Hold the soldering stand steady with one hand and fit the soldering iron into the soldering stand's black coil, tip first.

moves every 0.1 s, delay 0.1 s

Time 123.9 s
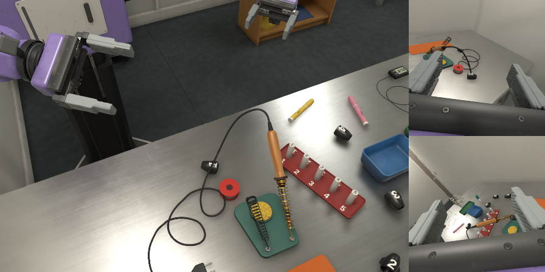C551 R468597355597507478477540411094e344560398 L541637447459507409409496540094e499631551

hold
B503500505
B511500519
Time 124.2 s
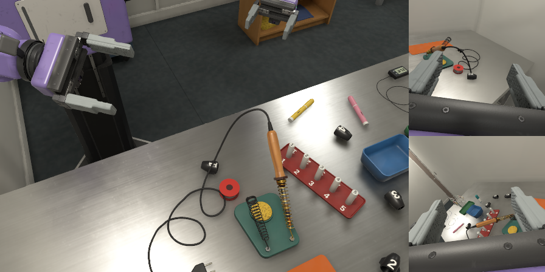C551 R468597355597507478477540411094e344560398 L541637447459507409409496540094e499631551

B522501539
R504502498 L502501499 B532502556
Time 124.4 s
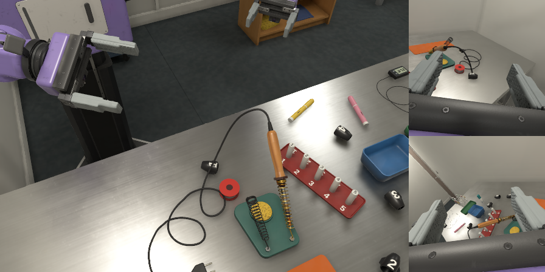C551 R472597356598507481480540410094e346560396 L542637450462507408407497538094e498631552

L504502499 B539502565
B540502566
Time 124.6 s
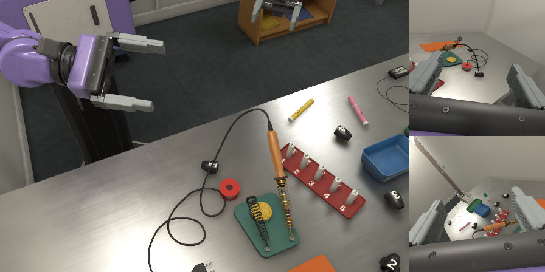C551 R487597356599507490488540409094e356560387 L548637457470507405404497529094e495631554

B537502563
R498498502 B531502553
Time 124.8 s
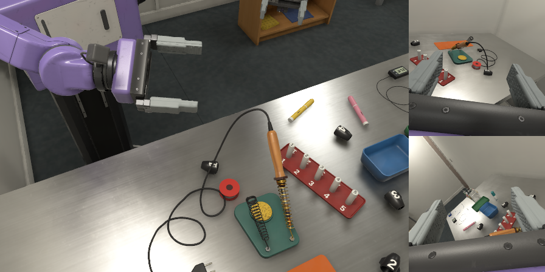C551 R503598358600507499496540409094e369560377 L554637464479507402402496520094e492631556

B521501536
L498499501 B510500516
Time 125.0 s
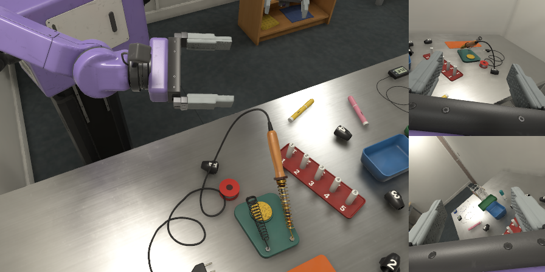C551 R514597361600507506503540408094e381560369 L558637470486507401401496513094e489631558

R496499500 L498499499
hold
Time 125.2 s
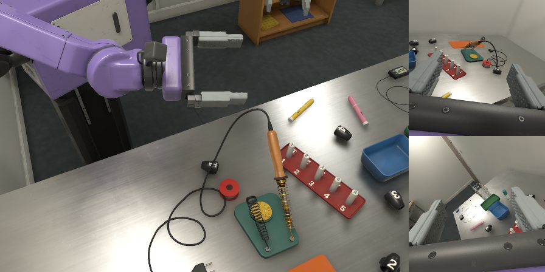C551 R517597362599507508504540408094e385560367 L559637472488507401401496512094e487631559

L498499499
R500500499
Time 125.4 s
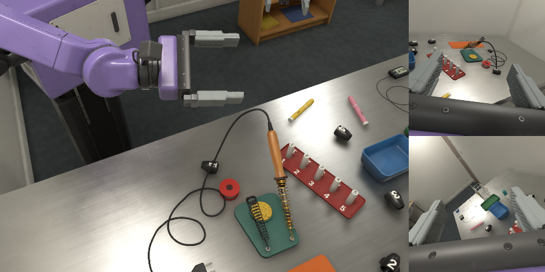C551 R516597362599507508504540408094e385560367 L558637471488507401401496512094e488631558

hold
hold
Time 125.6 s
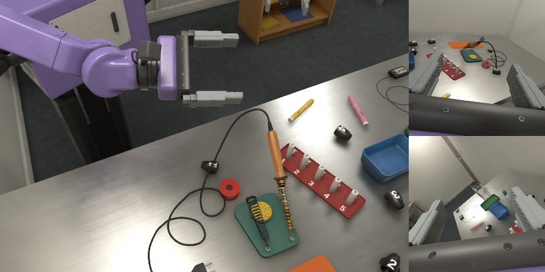C551 R516597362599507507504540408094e384560367 L558637471488507401401496512094e488631558

hold
hold
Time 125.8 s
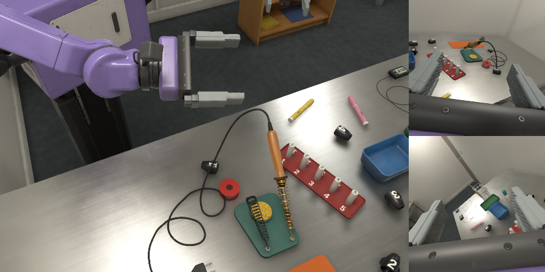C551 R516597361599507508504540408094e384560367 L559637471488507401401496512094e488631558

R499505498499500501497 L499501494500502497500
R500511496498499501491 L500502488500503494497
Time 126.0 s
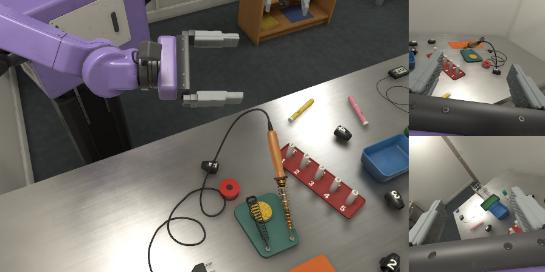C551 R516597362599507508504540408094e384560367 L558637471488507401401496512094e488631558

R500521493497499502500 L499504478500506489500
R499528490496498503491 L499505470500508485497
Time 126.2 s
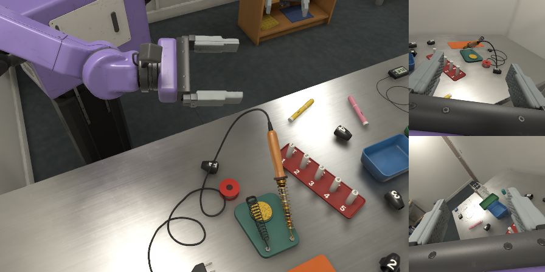C551 R516599361599508508504539408085e385561366 L558637469486507401401500514091e489631558

R498537487495498505500 L498506463499510482500
R497542485494497505491 L498507461499511480497
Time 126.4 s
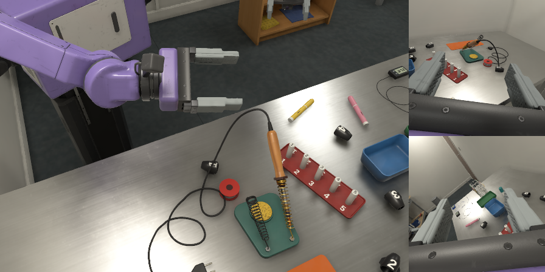C551 R516604359599510509504537407076e386562365 L558638464482509402402509519088e492631557

R497546484493497506500e509516480 L498508460499511479500
R497548483493497506491 L499508460500511478500
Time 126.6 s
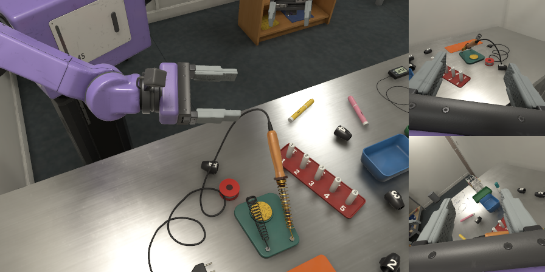C551 R515610357599513510505534406067e387563363 L558640458477510403405520525085e497631554

R497548483492497506500 L499508459500511479500
R497548483493497506491 L499508459500511479495
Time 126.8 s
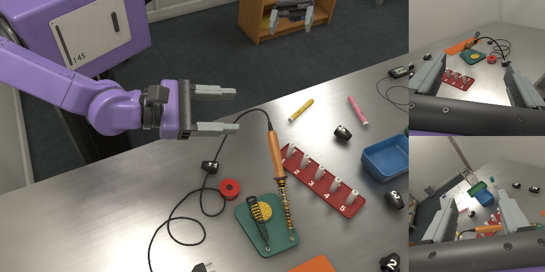C551 R515618354598517511505530405058e389566359 L558641451472513405410531531085e502631552

R497548483493497506500 L498509460500511479500
R497548483493497506491 L499509460500511479497
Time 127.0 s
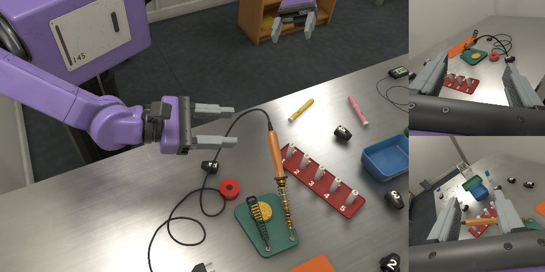C551 R514626351597520512506526404049e391569357 L557642444468517407417541536080e508629548

R497548483492497506500 L499508460499512479500
R497548483492497506491e514520486 L499509460499512479500
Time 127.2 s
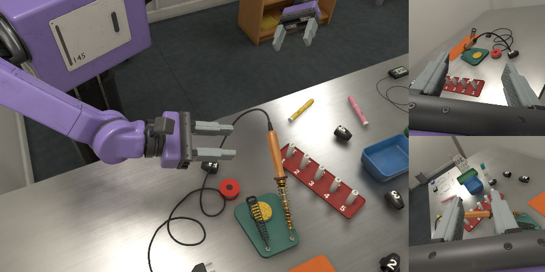C551 R514634349596524513507522403040e393571355 L557644438464521409425551541077e513627544

R497548483492497506500 L499509460499511479500
R497549482493497506491 L499509460500511479495
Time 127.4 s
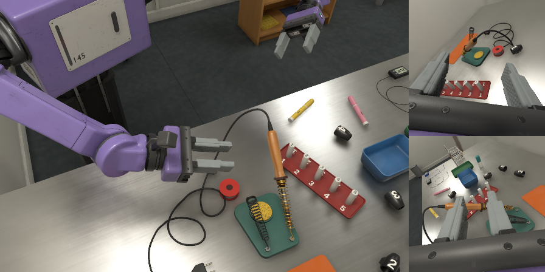C551 R514642346595528513508518402031e396574353 L557645431460524412435560546077e518625540

R496549482493497506500 L500509460500511479500
R497548483493497506492 L500509460500511478497
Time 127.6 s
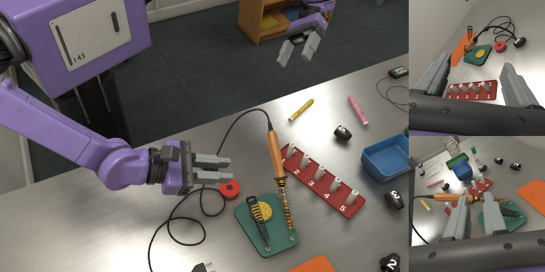C551 R513650343594532513509514401022e398578350 L557647425458529414445567550072e522623535

R497548483492497506500 L500509460499511478500
R497548484493497506494 L500509460499511479500
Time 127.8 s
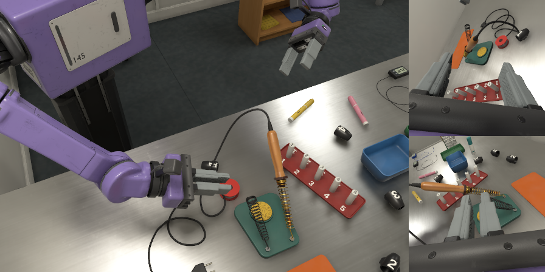C551 R513656341593534514510512401014e401581349 L557648420456533416454572552069e526620529

R498547484493497505500 L500508460499511479500
R500546486494497505494 L500508460500511479495
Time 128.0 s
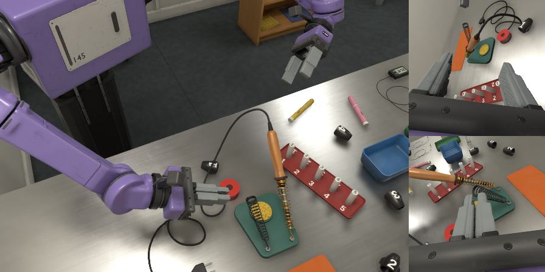C551 R512666338591539514512507401006e404585348 L557650412455539420470578555069e530618523

R504544488494498504500 L500509459500511478500
R508541491495498504500 L500511457500511478500
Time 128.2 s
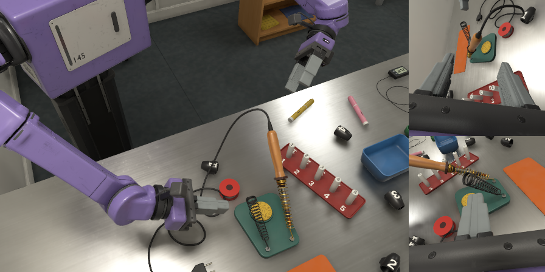C551 R512671336590541514513504401000e407589347 L557651407455543422479580556064e533616517

R513537494e519529498 L497514454499511479500
R517533497498499502500 L495517452499510481497
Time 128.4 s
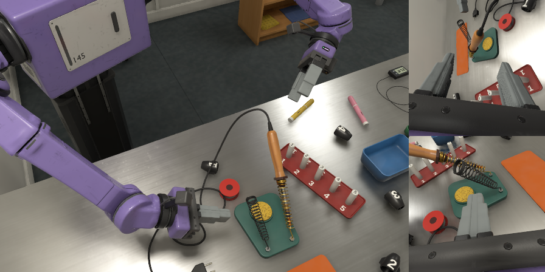C551 R514680334589544514515501401000e410593346 L557653398456550425497582557064e535615510

R520529500499500501500 L489522453500507486500
R521524502 L486524457500504491500
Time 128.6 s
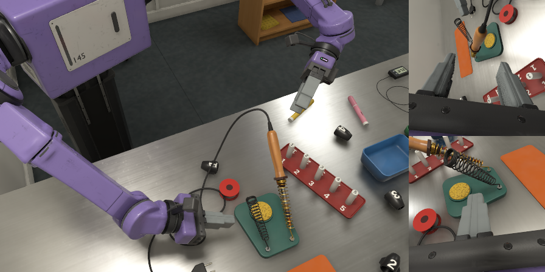C551 R517685333588545514516501401000e414598346 L556656390456554428509582556061e536614502

R518519503 L485523466
R514513503 L487519475e501508483
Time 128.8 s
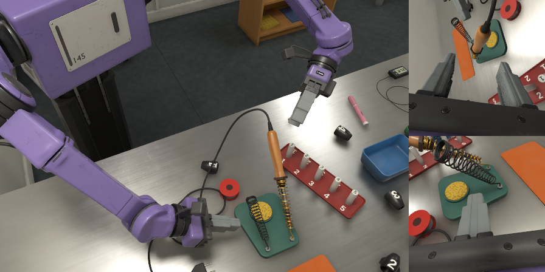C551 R520689333588545514516500401000e417603347 L554660383457556429514582556061e537613496

R508508502 L491512486
hold
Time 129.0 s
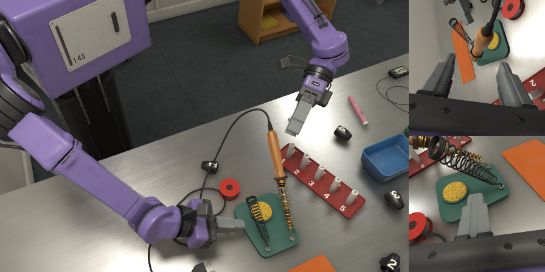C551 R522691334588545514516500401000e419606348 L552662380457556429515582556061e538614492

hold
L499500500
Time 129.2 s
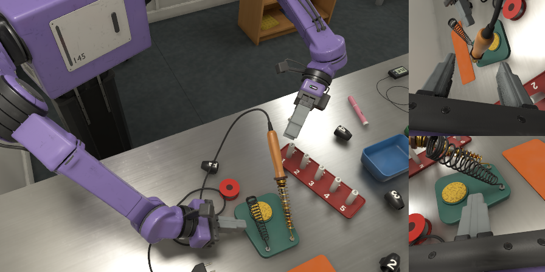C551 R523692334588545514515500401000e420607348 L551664378458556429515582556061e538616491

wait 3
R502501500
R513509502
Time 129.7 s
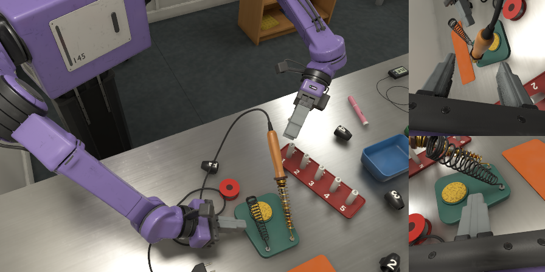C551 R523692334588545514515500401000e420607348 L551664378458556429515582556061e538616491

R524518504
R529522505
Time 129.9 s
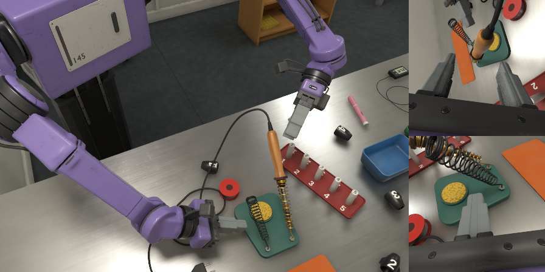C551 R524693334588545514515500401000e421608348 L551664378458556429515582556061e538616491

R525521505
R515515503499501500500
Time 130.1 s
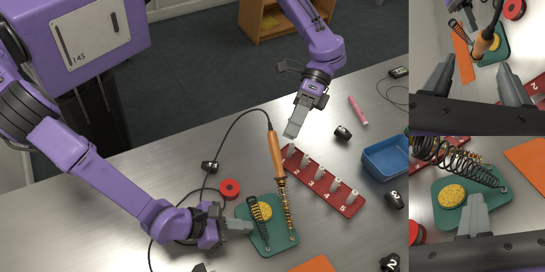C551 R529697335588545514516500401000e425613351 L551664378458556429515582556061e538616491

R507511502
R502507501
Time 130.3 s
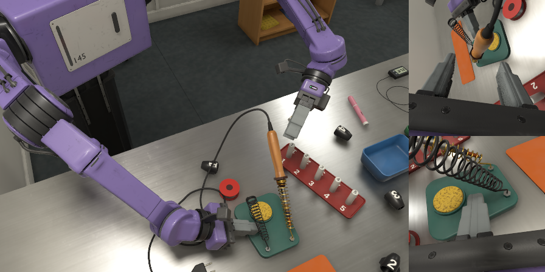C551 R532700336588545514515500401000e427617352 L551664378458556429515582556061e538616491

R500507500
hold
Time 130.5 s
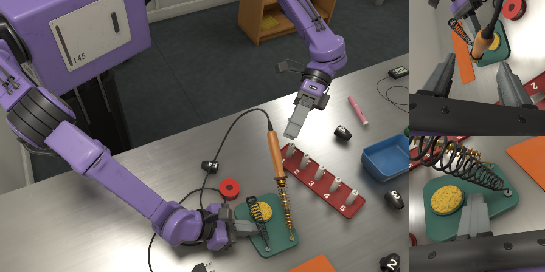C551 R533700336588545513515500401000e428618353 L551664378458556429515582556061e538616491

hold
hold
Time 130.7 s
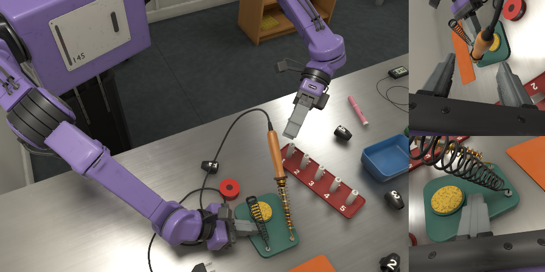C551 R533700336589545513515499401000e428619353 L550664378458556429515582556061e538616491

R499507500 L499505494
L496510489500500499497
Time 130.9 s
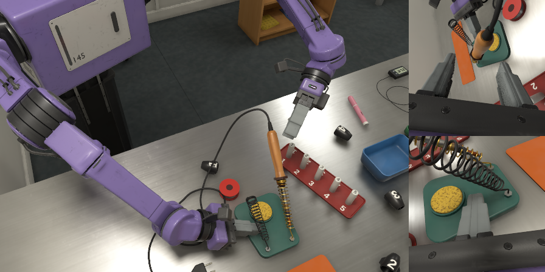C551 R533700336589544513515499401000e428619353 L551664378458556429515582556061e538616491

L492516482
L490520477
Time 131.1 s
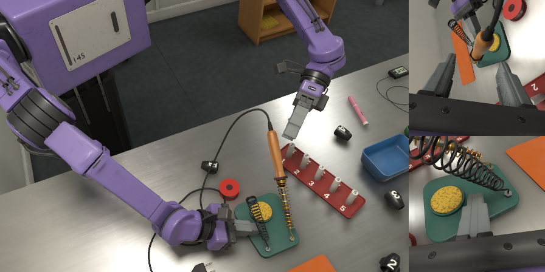C551 R533700336589544513515499401000e428619353 L550665377458556429515582556058e538616490

L489522475
L489522475500499500496
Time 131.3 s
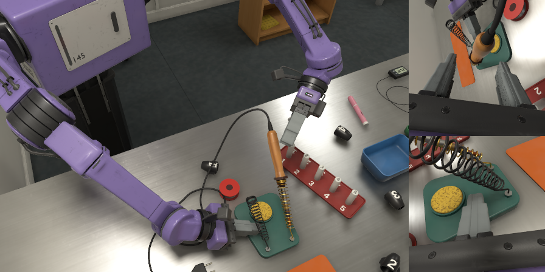C551 R533700336589544513515499401000e428619352 L548668374458556429515582556058e538617487

L490519478
L490516481
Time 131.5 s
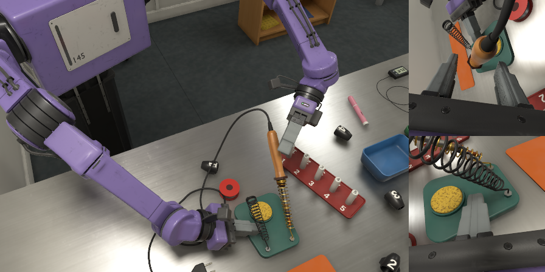C551 R533700336589544513515499401000e428619352 L546671370458556429515582556054e538618483

L492513484
L494511486
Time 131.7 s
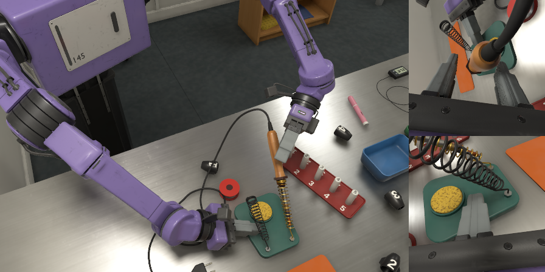C551 R533700336589544513515499401000e428619352 L544674367459556429515582556054e537619480

L496508490
L498504495500500500497
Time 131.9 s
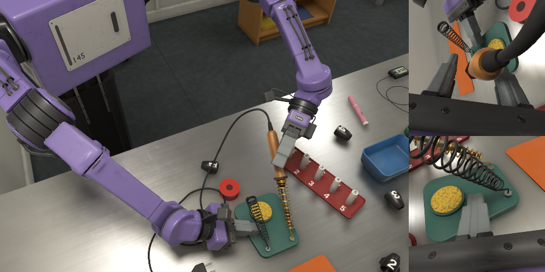C551 R533700336589544513515499401000e428619352 L543676364459556428515582556054e537620478

hold
L501501499500500500460
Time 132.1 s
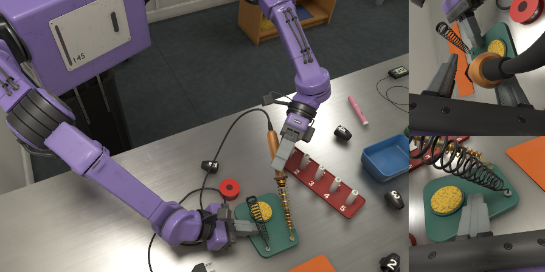C551 R533700336589544513515499401000e428619352 L543677363459556428515582556051e537621477

L501500499500500500460
L501500498500500500472
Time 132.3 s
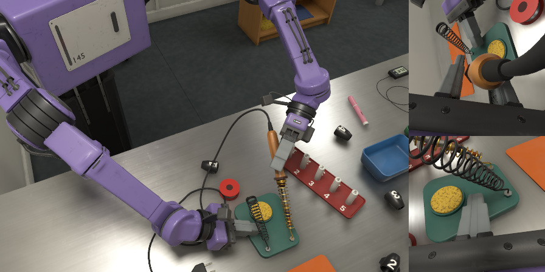C551 R533700336589544513515499401000e428619352 L543677363459556428515582556028e537621477

hold
L501501499
L501501499
hold
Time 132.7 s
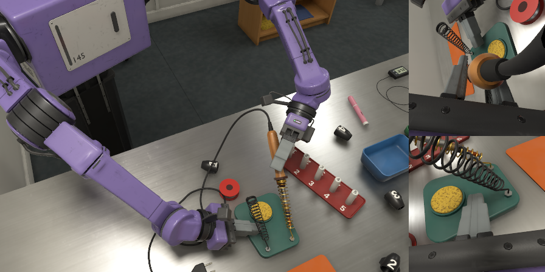C551 R533700336589544513515499401000e428619352 L543677363459556428515582556028e537620477

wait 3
L502502497
hold
hold
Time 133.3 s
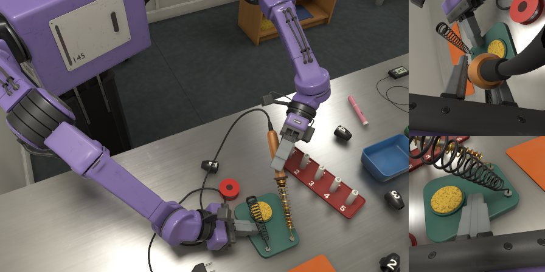C551 R533700336589544513515499401000e428619352 L543677363459556428515582556028e537621477

hold
R500508499
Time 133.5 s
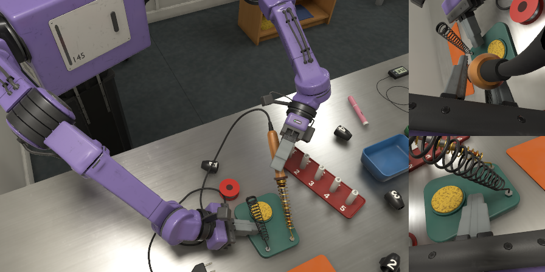C551 R533700336589544513515499401000e428619352 L543677363459556428515582556028e537621477

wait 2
L501498503
L499494510
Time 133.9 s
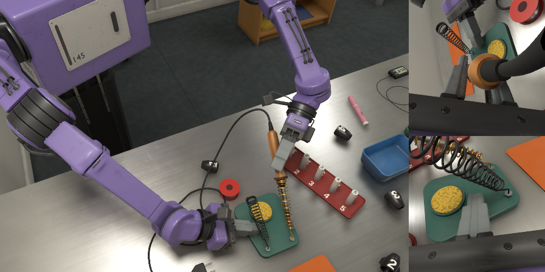C551 R533700336589544513515499401000e428619353 L543677363459556429515582556028e537621477

L497488519
L495484526
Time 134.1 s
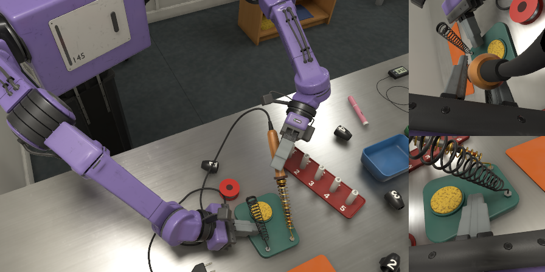C551 R533700336589544513515499401000e428619353 L543676364459556428515582556028e537620478

R499507501 L494479532
R499507501 L493477536
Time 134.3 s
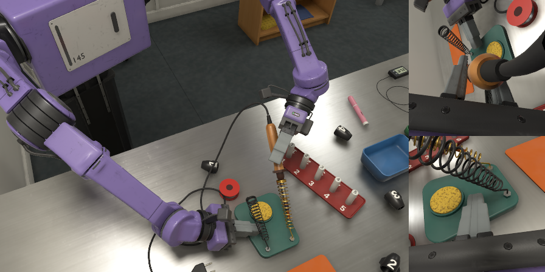C551 R533700336589544513515499401000e428619352 L542673368459556428515582555028e538618483

L493475539e498490545
L492474541
